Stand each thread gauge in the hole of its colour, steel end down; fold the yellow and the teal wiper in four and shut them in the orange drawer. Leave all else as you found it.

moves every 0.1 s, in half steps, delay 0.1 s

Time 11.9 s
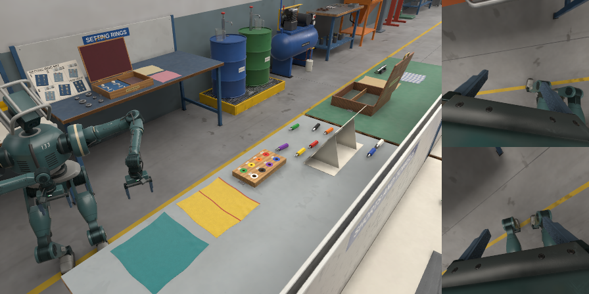C533 R293760524501600500409501458110e225706490 L387766556500600499409500459110e376691628

hold
R500496500 L500496500
R500484500e500484500 L500484500e500484500
R500470500e500468500 L500470500e500468500
R500456500e500456500 L500456500e500456500
R500448500e500452500 L500448500e500454502
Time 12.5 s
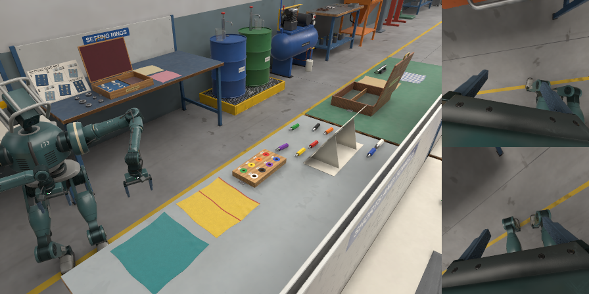C533 R293755524501600500409501458110e225703490 L387762556500600499409500459110e376688628

R500444500e500450500 L500444500e498452502
R500454500e500456500 L500452500e500456500
R500458500e500456500 L500458500e500456500
R500456500e500456500 L500456500e500456500
R500456500e500456500 L500458500e500456500
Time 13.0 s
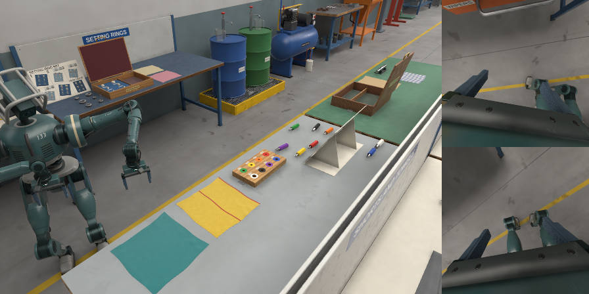C533 R293742524501600500409501458110e225690490 L387749556500600499409500459110e376677628

R500456500e500458500 L500458500e500458500
R500462500e500460500 L500462500e500460500
R500460500e500460500 L500460500e500460500
R500468500e500462500 L500466500e500460498
R500478500e500472500 L500478500e502466498
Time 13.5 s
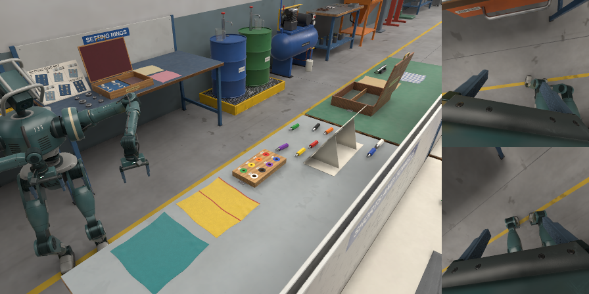C533 R293731524501600500409501458110e225679490 L387738556500600499409500459110e376666628

hold
hold
hold
hold
hold
hold
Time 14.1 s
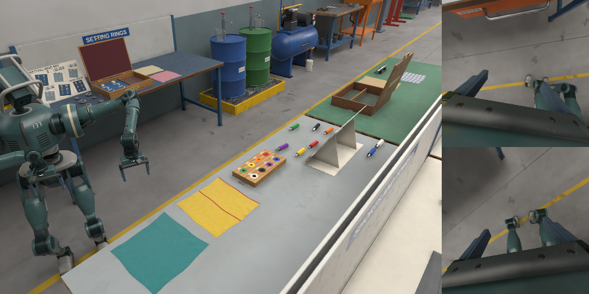C533 R293730524501600500409501458110e225676490 L387736556500600499409500459110e376661628

L500498500500498500500
L502496502498492502500
L505494505498488502500
L507494505496482503500
L507492505497476505500e498508516
L507490507495472507500e497508519
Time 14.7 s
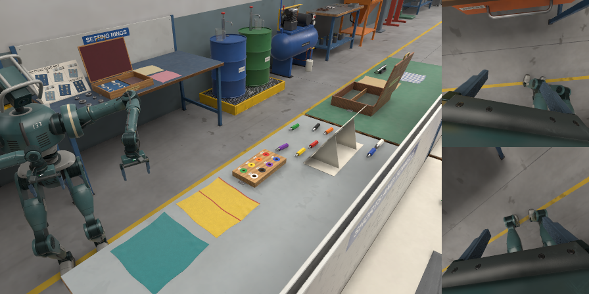C533 R293730524501600500409501458110e225676490 L388735557499600498413498451110e376663630

L505488507495468509500e497514523
L503490506493464511500e497520525
L503490504494460513500
L498490502494458515500
L496490499495456519500
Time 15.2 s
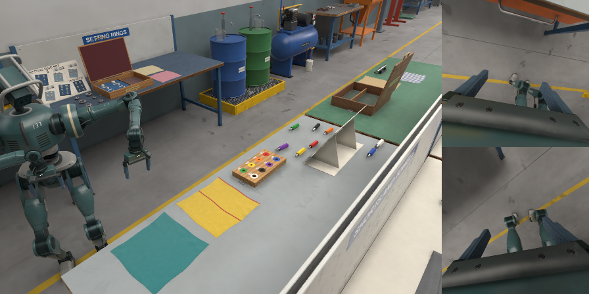C533 R293730524501600500409501458110e225676490 L389733558492599491432488428110e375667636

L491490493493456521500e500538514
L488490488493456523500e501544510
L483490482495458525500e503546506
L479488477498458527500e506542497
L474486469498462529500e505544491
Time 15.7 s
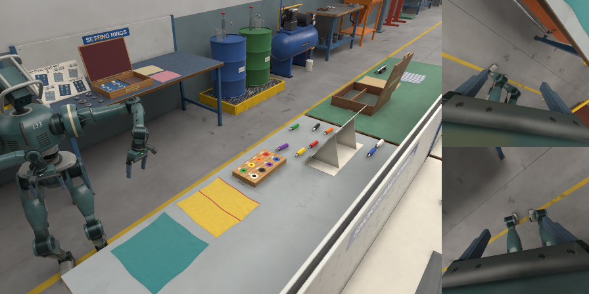C533 R293730524501600500409501458110e225676490 L387730556479595479468473409110e375677639

Re500500502 L471482464500464528500e506542483
L468478460502466530500e509538477
L466474456502470530500e508534471
L463470455504474528500e508528469
L461466455508478525500e509522460
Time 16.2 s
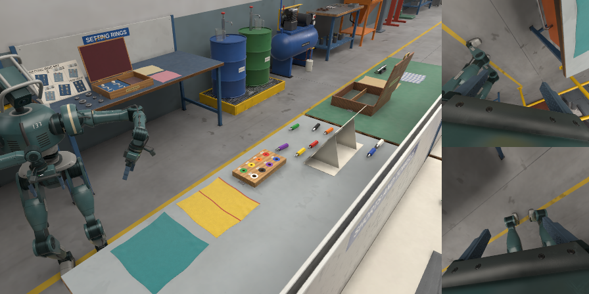C533 R293730524501600500409501458110e225676490 L379725547462588470507470405110e377687634

L459462455509480523500e508516458
L459460455509482523500e508512454
L462460459509484519500e506506459
L463458463510488517500e506500457
L465458466512490512500e506492457
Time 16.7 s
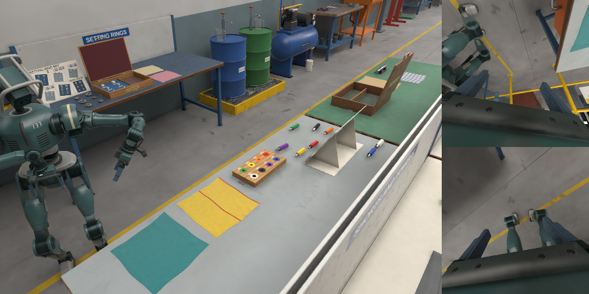C533 R293730524501600500409501458110e225676490 L369715535450581468529481406110e379691623

L468460470512490511500e505488461
L470462474511490509500e503490463
L473464480509492507500e502490469
L477468483509494505500e502486469
L480472487508496503500e501486478
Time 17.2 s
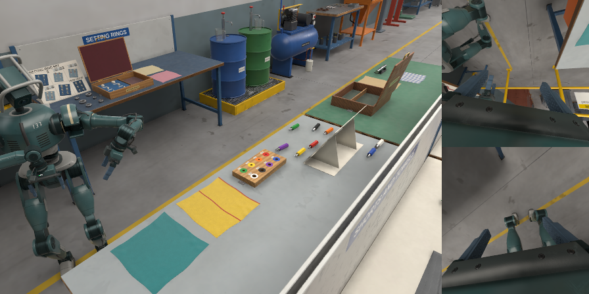C533 R293730524501600500409501458110e225676490 L361705528445579472538494408110e380689613

L484478488506496503500e501486478
L487484492504496501500e500490488
L491488495504498501500e500490488
Le499498496
hold
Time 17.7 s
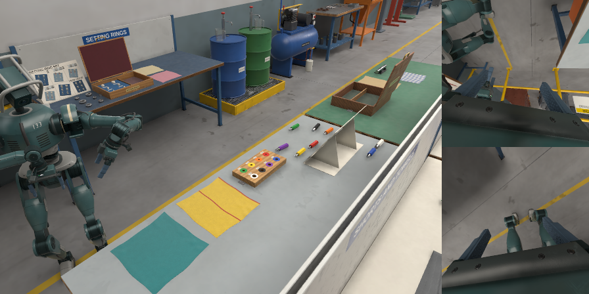C533 R293730524501600500409501458110e225676490 L357700525444579475541500409110e381686608

L500500500
hold
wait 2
R500500502502500500500
R499500506506502499500
R498500514512504498500e492500497
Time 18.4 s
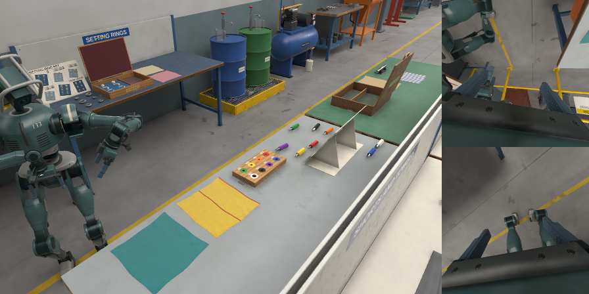C533 R293730524501600500409501458110e225676490 L357699525444579475541500409110e381686608

R499500520518508498500e487502496
R498496529525510494500e481502495
R499494535531512494500e477508493
R498488541535516493500e473512492 Le500496502
R500482544542518494500e473518492
